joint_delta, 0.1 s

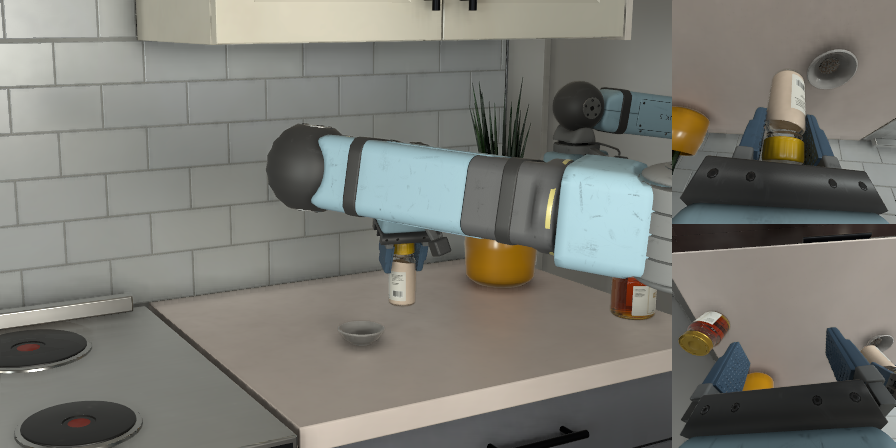R joints 90 31 -82 106 -88 98 -105, 539 -108 205, 0 0 -100, 0 100 0, 94. L joints 94 26 -100 87 -101 64 -136, 713 96 131, 36 -14 -92, 35 94 0, 42. Torso joints 321. Camera -490 1068 514, 80 -56 -21, -58 -82 0

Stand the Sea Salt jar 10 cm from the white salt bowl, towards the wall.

R496501498501496497500500 L485482510406513498457490 T505
